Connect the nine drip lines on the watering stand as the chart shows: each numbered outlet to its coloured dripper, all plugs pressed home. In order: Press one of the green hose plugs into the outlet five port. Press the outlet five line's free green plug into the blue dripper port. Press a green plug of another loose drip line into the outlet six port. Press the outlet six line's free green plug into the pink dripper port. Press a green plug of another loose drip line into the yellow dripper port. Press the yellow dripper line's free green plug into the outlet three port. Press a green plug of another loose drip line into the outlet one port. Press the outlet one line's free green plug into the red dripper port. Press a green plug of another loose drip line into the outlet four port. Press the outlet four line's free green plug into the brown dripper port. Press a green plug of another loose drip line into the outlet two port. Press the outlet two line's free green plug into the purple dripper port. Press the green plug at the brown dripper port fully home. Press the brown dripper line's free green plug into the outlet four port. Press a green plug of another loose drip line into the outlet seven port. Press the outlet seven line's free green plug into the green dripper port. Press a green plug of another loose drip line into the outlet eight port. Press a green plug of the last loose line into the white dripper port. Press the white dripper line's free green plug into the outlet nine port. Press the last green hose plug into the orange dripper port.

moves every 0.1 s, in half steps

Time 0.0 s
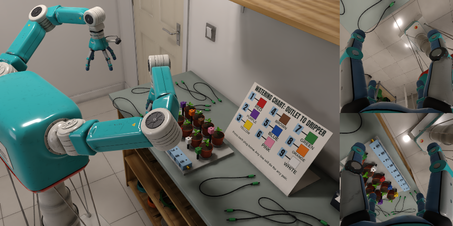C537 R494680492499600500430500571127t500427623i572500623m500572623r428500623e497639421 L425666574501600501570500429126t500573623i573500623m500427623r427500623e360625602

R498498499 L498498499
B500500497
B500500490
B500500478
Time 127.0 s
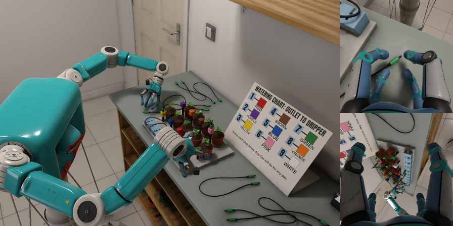C537 R519690449528577558406511531127t500427623i572500623m500572623r428500623e449688390 L473740597461572443413451498041t500527623i527500623m500473623r473500623e423688633

hold
hold
L500498497503512497500
L502498494504528495500
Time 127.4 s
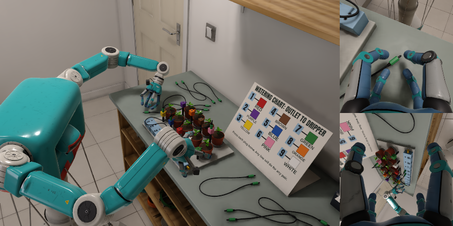C537 R518690449528577558406511531127t500427623i572500623m500572623r428500623e449688390 L473740597459572445413451501041t500527623i527500623m500473623r473500623e424688632

L503498490505548494500
L505496488505562494500e552508468
L504496485503568497500e560498462
L504496485502566501500e553488461
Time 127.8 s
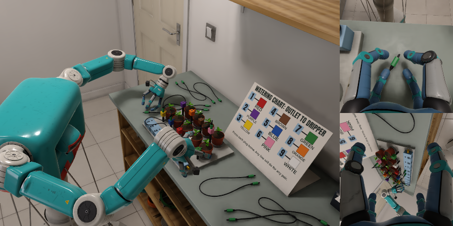C537 R518690449528577558406511531127t500427623i572500623m500572623r428500623e449688390 L474740595443575467419454536041t500527623i527500623m500473623r473500623e434689626

L503498487500560503500e549482463
L503498490499552504500e542480465
L502498491499542504500e535484470
L501496493499530504500e523486478
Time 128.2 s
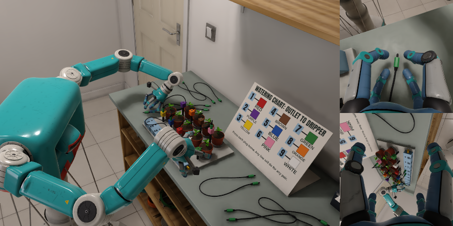C537 R519690448528577558406511531127t500427623i572500623m500572623r428500623e449688390 L475740593432573492440452564041t500527623i527500623m500473623r473500623e443686619

L498498499500516503500
hold
L498498499
L498496499500500500500
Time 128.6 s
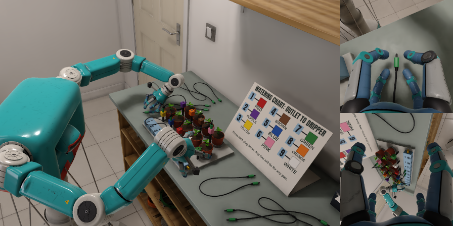C537 R518690449528577558406511531127t500427623i572500623m500572623r428500623e449688390 L475740593431572497446451568041t500527623i527500623m500473623r473500623e445685617

hold
Lt500496500i496500500m500505500r504500500
L497502500498502499500t500495500i495500500r505500500
L497508500498504499500t500495500i495500500m500505500e505498497
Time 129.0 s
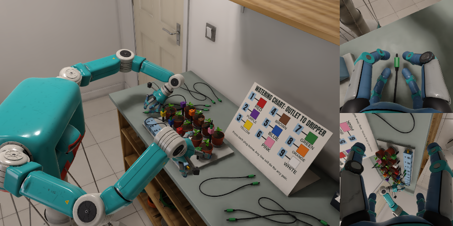C537 R518690449528577558406511531127t500427623i572500623m500572623r428500623e449688390 L475741593431572497446451569033t500523623i524500623m500477623r476500623e445685617

L497518500t500495500i495500500m500505500r505500500e507500495
L499522502t500497499i495500498m500505498r505500498e504500495
L499520502t500498500i497500500m500503500r503500500e504500495
L497512500t500497499i496500498m500505498r504500498e507500495
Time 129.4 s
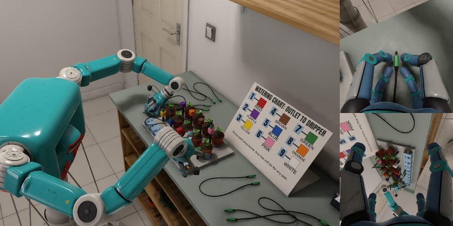C537 R518690449528577558406511531127t500427623i572500623m500572623r428500623e449688390 L475746593431572498447451569025t500519623i519500623m500481623r481500622e446685616

L498506499t500500501i500500501m500500501r500500501e503500497
Lt500497499i496500499m500504499r503500499
Lt500501501i501500501m500497501r498500502
Lt500501500m500497501r497500502
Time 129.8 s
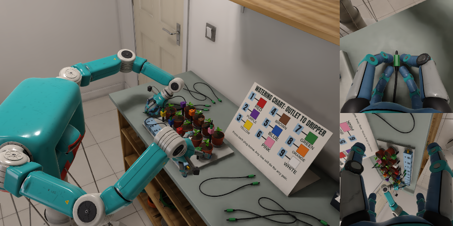C537 R518690449528577558406511531127t500427623i572500623m500572623r428500623e449688390 L475746593431572498447451569021t500518623i517500622m500484622r484500622e446685616

Lr496500502
L497504500m500496501
L497510500r495500502
L499498502i501500500m500496502
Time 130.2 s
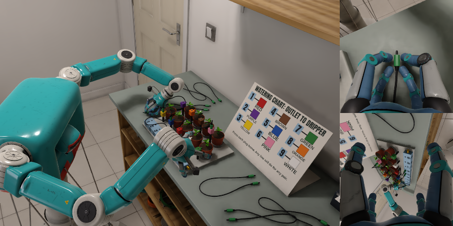C537 R518690448528577558406511531127t500427623i572500623m500572623r428500623e449688390 L475746593431572498447451569023t500519623i518500623m500484622r484500622e446685616

L497496500m500495502r493500502
Lm500495502r493500502
Lm500495502r494500502
Lr494500502
L499500502
Lt500497500i497500500m500501501r500500501
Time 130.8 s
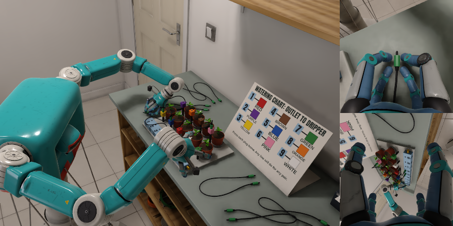C537 R518690448528577558406511531127t500427623i572500623m500572623r428500623e449688390 L475746593431572498447451569025t500519623i519500623m500481623r481500623e446684616

L499504502502500501500t500495498i492500497m500508497r507500497
L497506503t500488495i483500492m500517492r517500492e503500497
L496506502t500483490i475500485m500525484r525500485e501500498
L497502500t500487492i481500488m500520487r520500488e501498498
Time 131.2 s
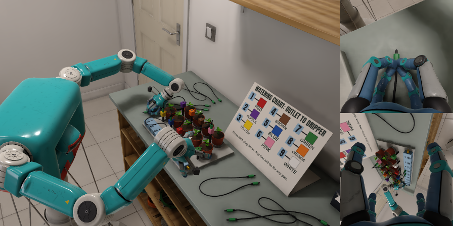C537 R519690449528577558406511531127t500427623i572500623m500572623r428500623e449688390 L474747593430572498447451569004t500507618i506500617m500490620r490500619e447685615

Lt500490494i485500491m500520487r520500487
L498502499t500490494i484500489m500522485r522500485
Li483500488m500522484r523500484
L497502500t500490494m500523484
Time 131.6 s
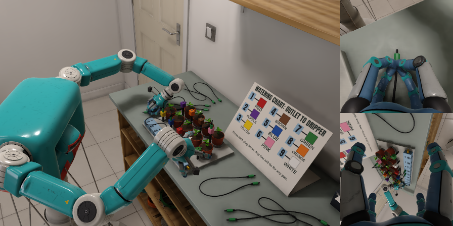C537 R518690448528577558406511531127t500427623i572500623m500572623r428500623e449688390 L475747593430572498447451569002t500506618i505500617m500491620r490500620e447684615

L497500500i482500488
L497496500r523500484
L497486500t500489493m500523483r524500483
L497474500i482500487e499478502
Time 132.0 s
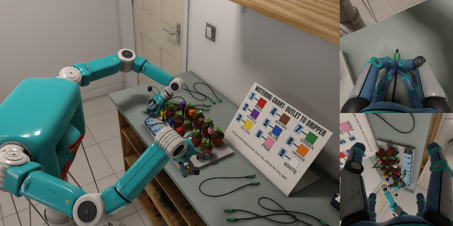C537 R519690449528577558406511531127t500427623i572500623m500572623r428500623e449688390 L474745593430572498447451569001t500506618i505500618m500491620r490500620e447684615

L499464502i481500487m500524482e499472502
L499464502e499476502
L497478500e499488502
Lt500488492i481500486r525500482e500496500
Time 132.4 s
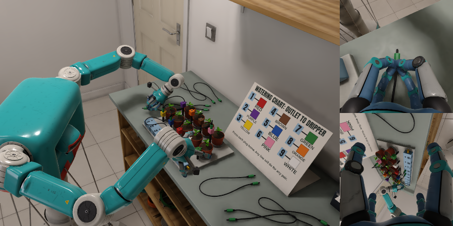C537 R518690449528577558406511531127t500427623i572500623m500572623r428500623e449688390 L474740593430572498447451569001t500506618i505500618m500491621r490500620e446679616

hold
L500496500
L498490499
L501470493e504476495
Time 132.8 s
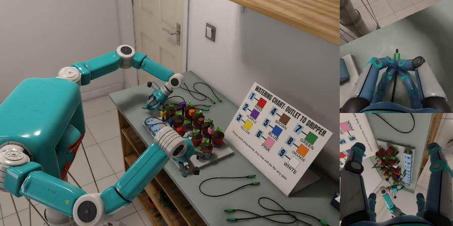C537 R519690449528577558406511531127t500427623i572500623m500572623r428500623e449688390 L474739593430572498447451569001t500506619i505500618m500491621r490500621e446679616

Re502500501 L503444484502500494500e499446494
L506420468513498469500e477418509
L508410452523494441500e454410524
L509412435524492427500
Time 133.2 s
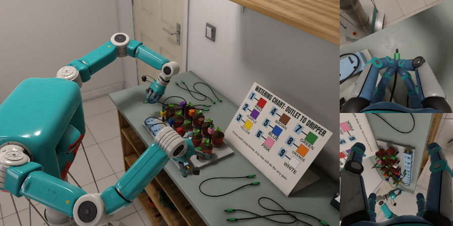C537 R518690449528577558405511531127t500427623i572500623m500572623r428500623e449688390 L477723585454589506432461562001t500506619i505500618m500491621r490500621e442664618

L514422423522492423500
L518438416520490423500m500525481
L517454410517488420500
L516476409514488421500
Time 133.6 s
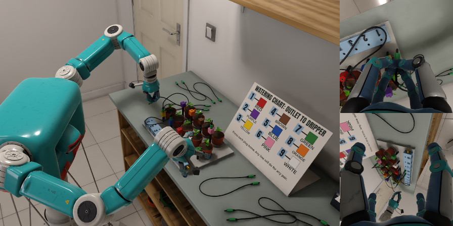C537 R518690449528577558405511531127t500427623i572500623m500572623r428500623e449688390 L482712567510598519416499554001t500506619i505500618m500491621r490500621e437653618

L517498413511490421500
L518522419507492420500
L516538425504492423500r525500481e566516433
L513548438500494440500
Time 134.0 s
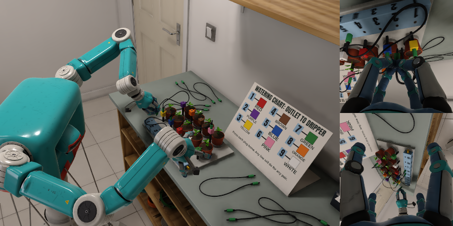C537 R518690449528577558406511531127t500427623i572500623m500572623r428500623e449688390 L487718550559576525424542550001t500506619i505500618m500492621r490500621e448653607

L510554451499498460500
L506554471498500480500
L503542484
L499522494
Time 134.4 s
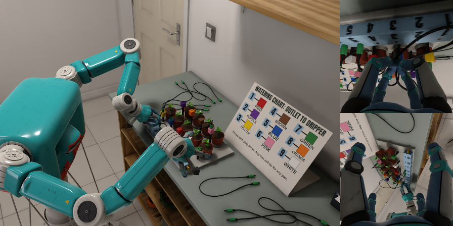C537 R518690449528577558406511531127t500427623i572500623m500572623r428500623e449688390 L489728544568568525430552550001t500506619i505500618m500492621r490500621e457662597

L498506499
hold
hold
L496500499500500490500
